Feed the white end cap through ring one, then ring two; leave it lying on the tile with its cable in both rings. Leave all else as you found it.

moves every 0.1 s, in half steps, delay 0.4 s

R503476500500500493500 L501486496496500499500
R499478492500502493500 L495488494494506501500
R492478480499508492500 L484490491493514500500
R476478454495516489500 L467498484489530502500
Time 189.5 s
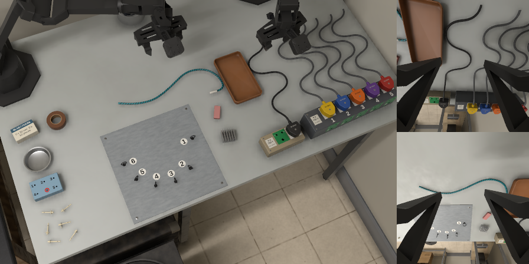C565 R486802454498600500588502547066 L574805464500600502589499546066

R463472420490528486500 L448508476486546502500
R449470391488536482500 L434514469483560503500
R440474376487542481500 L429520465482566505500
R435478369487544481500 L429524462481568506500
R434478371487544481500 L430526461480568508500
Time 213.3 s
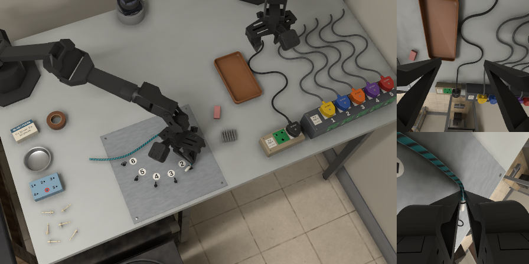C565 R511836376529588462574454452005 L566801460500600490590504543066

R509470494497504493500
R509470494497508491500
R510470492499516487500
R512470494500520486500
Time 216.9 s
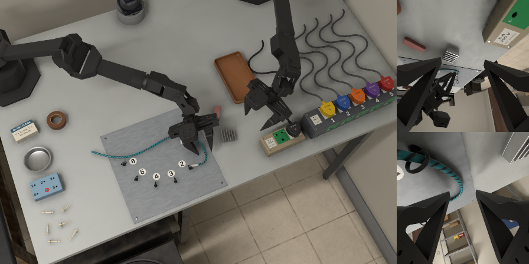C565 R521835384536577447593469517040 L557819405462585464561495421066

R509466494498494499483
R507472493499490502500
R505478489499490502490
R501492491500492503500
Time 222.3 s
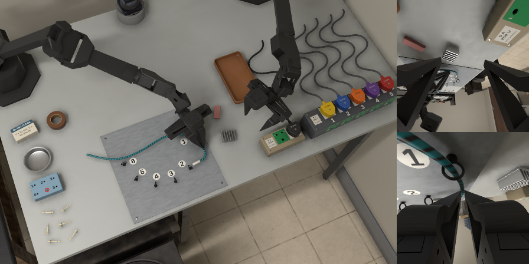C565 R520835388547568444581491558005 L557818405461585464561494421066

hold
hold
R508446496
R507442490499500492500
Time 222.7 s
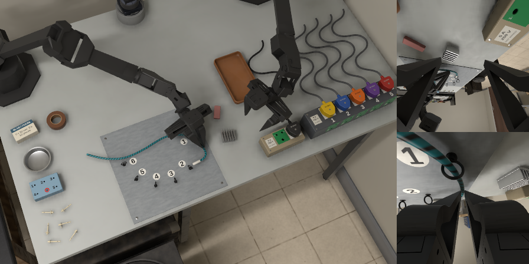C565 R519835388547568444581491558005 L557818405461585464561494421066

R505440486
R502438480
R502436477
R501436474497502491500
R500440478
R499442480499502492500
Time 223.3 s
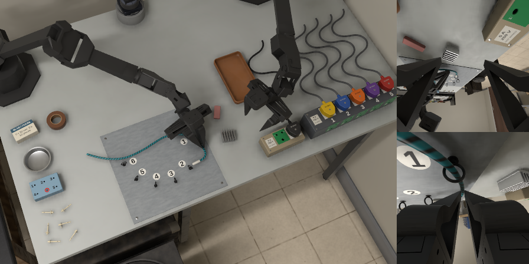C565 R519835388547569445581492558005 L557818405461585464561494421066

R497442481499504492500
R493442478500506490500
R493444475499508492500
R494446474497508491500
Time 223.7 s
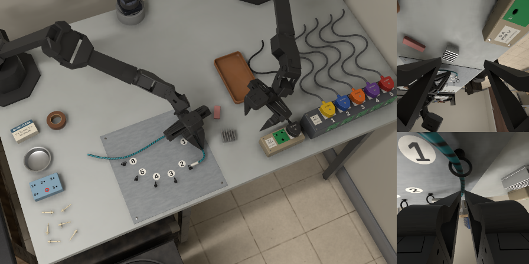C565 R518835386546569444581492558005 L557818405461585464561494421066

R498450474497508491500
R500452476
R500454478497506493500
hold
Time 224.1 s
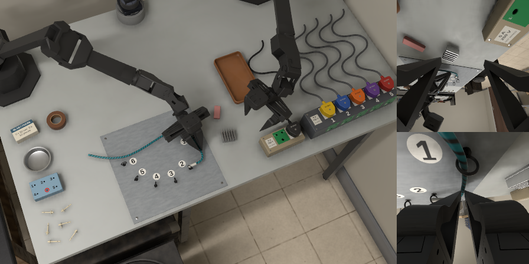C565 R517835385545570444582491556005 L557818405461585464561494421066

hold
hold
hold
R505462482500506493500
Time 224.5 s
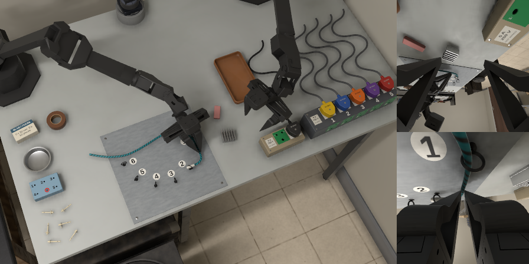C565 R516835384544569443583491554005 L557818405461585464561494421066

R501470481505510493500
R497476476510520492500
R492482473515528493500
R489480470516538491500
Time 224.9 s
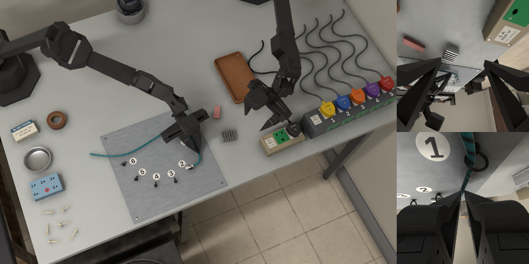C565 R516835384543570443584491553005 L557818405461585464561494421066

R490478469517544490500
R493476471515546489500
R495476472514546488500
R496474471513544485500
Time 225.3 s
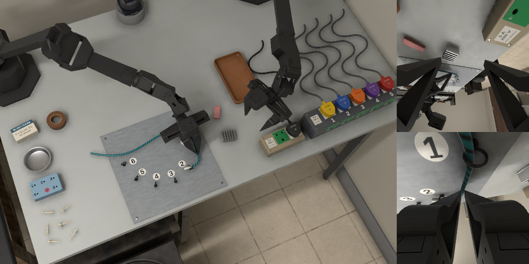C565 R515835382537574444590487542005 L557818405461585464561494421066

R496474471511544481500
R495472469509544477500
R491474467507542473500
R488480468505540472500
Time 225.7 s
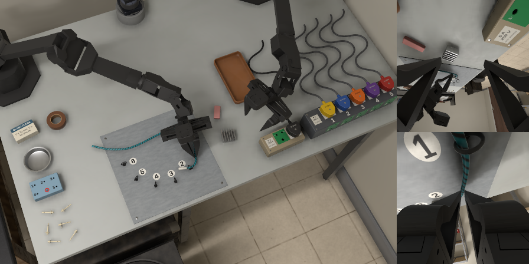C565 R513836380526578443596481518005 L557818405461585464561494421066

R488484468503538475500
R489486470502530480500
R491486474500522486500
R495484479500514490500
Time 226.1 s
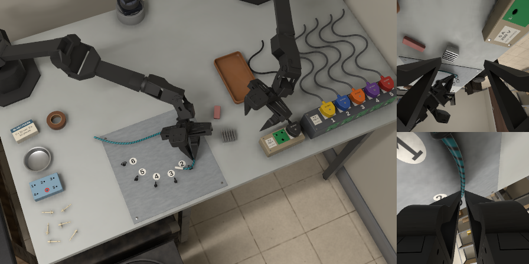C565 R512836378522578442595470495005 L557818405461585464561494421066

hold
hold
hold
hold
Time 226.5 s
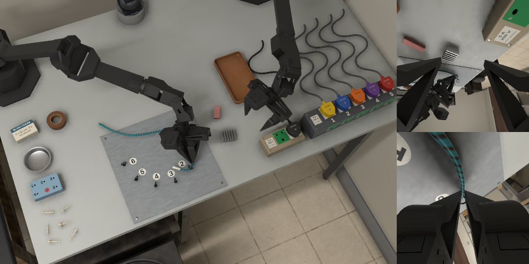C565 R511837376520578440591462482005 L557818405461585464561494421066

hold
hold
R503466485497502493500
R506452487496500492500
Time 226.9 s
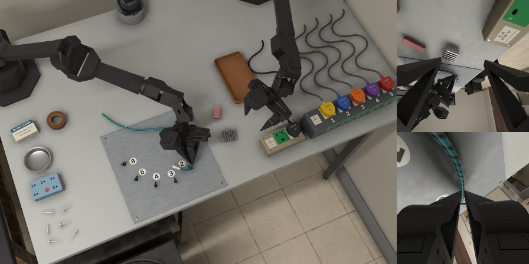C565 R510837376520578441591462481005 L557818405461585464561494421066

R508440486497500491500
R509430487495500489523
R509426487
hold
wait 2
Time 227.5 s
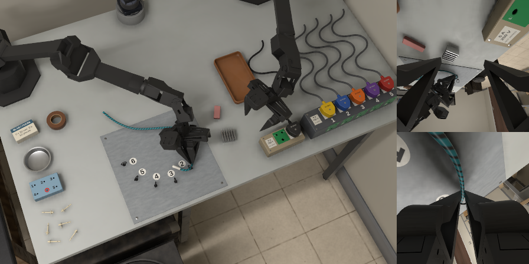C565 R510837376520578441591463481012 L557818405461585464561494421066

hold
R514450498499498492500
R518464505501494496500
R522464510506486499500
R524466514510478502500
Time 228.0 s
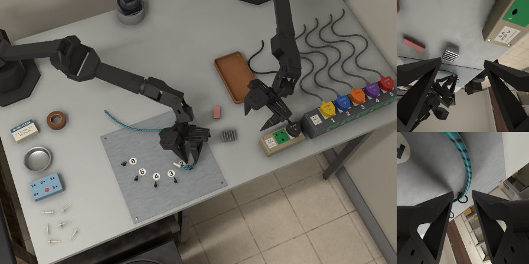C565 R510837376519578441591463481028 L557818405461585464561494421066

R524468524518468505500
R524466529523462506500 L503474492
R519470528523464506500
R514476525519470504504
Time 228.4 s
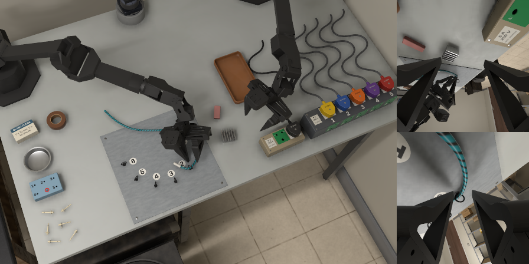C565 R512835378521580444593466486028 L557818405461585464561494421066

R511484520514478500500
R508488513510484500503
R508488506
R508486499502494497500
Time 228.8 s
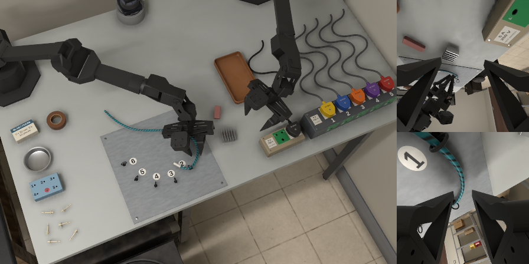C565 R514835383525588460596473501030 L557818405461585464561494421066

hold
R507476493
hold
hold
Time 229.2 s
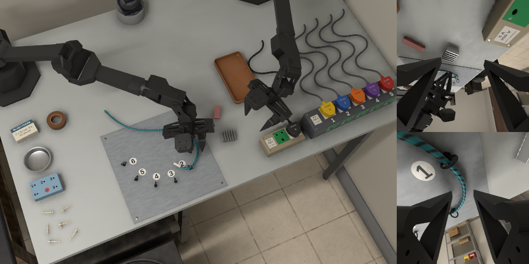C565 R515837386525591466597475506033 L557818405461585464561494421066

R506476492499500494467
hold
hold
R506476492
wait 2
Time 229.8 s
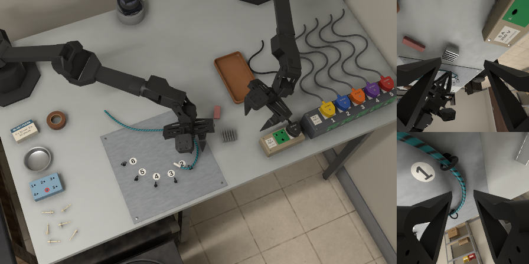C565 R515837386526591467597475507026 L557818405461585464561494421066

hold
hold
R504460483496506488500
R503446475497514481500
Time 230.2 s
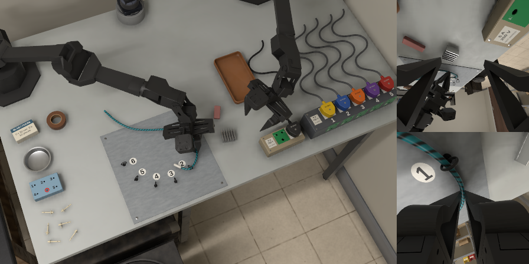C565 R515837386526591467597475507005 L557818405461585464561494421066

R497440462497530476500
R492438448497544473500
R486448436496554475500
R484460433495556479500
R485462441494548484500
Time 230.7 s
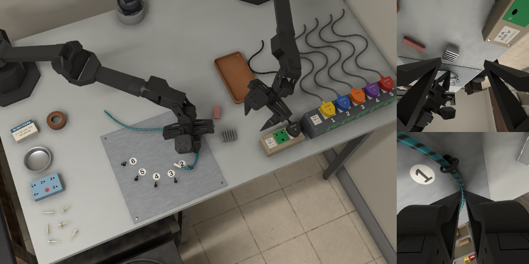C565 R515838386527590466596472503005 L557819405461585464561494421066

R489464453495538487520
hold
R500470478496512492500
hold
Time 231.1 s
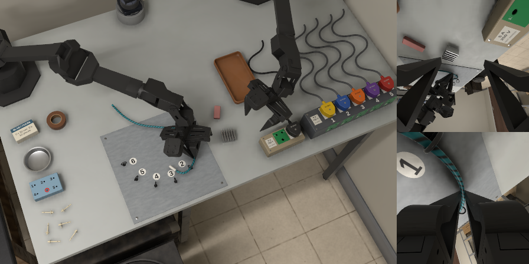C565 R512837379525588459590464477005 L557818405461585464561494421066

hold
hold
hold
hold
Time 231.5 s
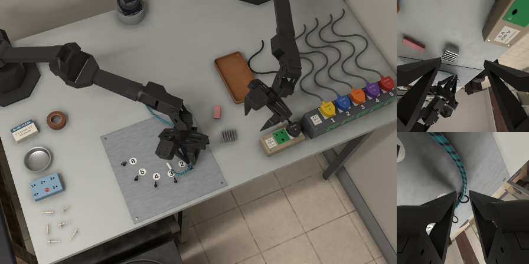C565 R510837375521587455586462467025 L557819405461585464561494421066

R507448497496498492500
R505426506496496492506
R496400512499496494500
R485372519502496494517
R469354520507496497500
R452348520510496502520
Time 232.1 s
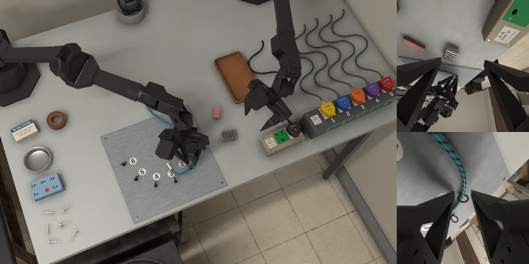C565 R510837375521587455586462466025 L557819405461585464561494421066

R440348519515496506500
R433354519515496506512
R442366513512498504500
R459382510507498497500
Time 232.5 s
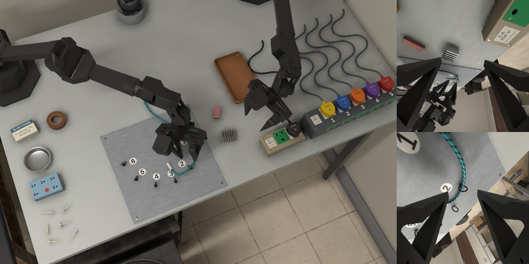C565 R506827378520589459588465467050 L557819405461585464561494421066

R477406506
R491426503
R496440499499500492500
hold
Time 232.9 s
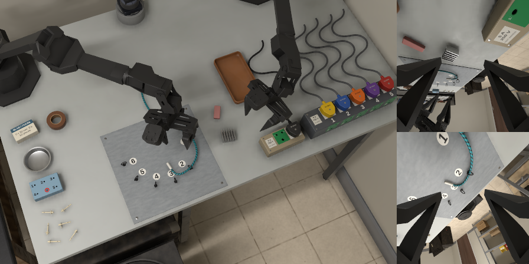C565 R497812382514594467591475466066 L557819405461585464561494421066

hold
hold
hold
hold
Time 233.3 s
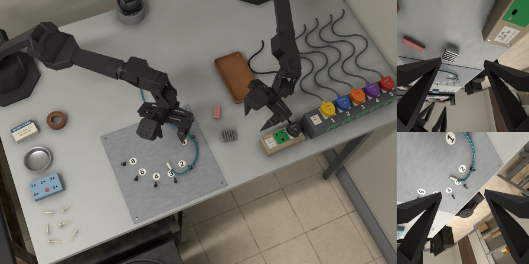C565 R495808383513594469591476466066 L557819405461585464561494421066

hold
hold
hold
hold
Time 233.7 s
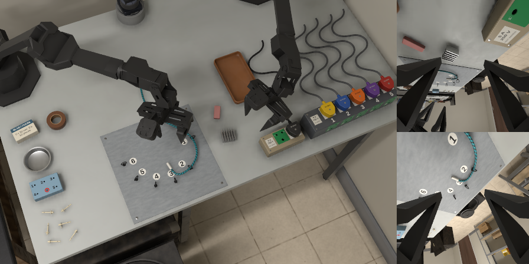C565 R495808383513595470591477466066 L557819405461585464561494421066

hold
hold
hold
hold
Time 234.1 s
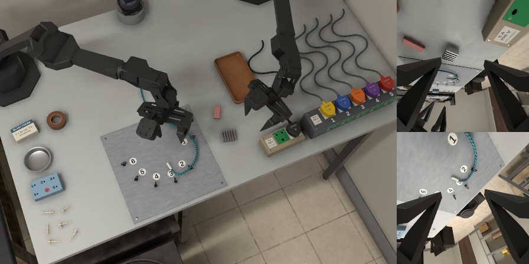C565 R495808383513595470591477466066 L557819405461585464561494421066

done
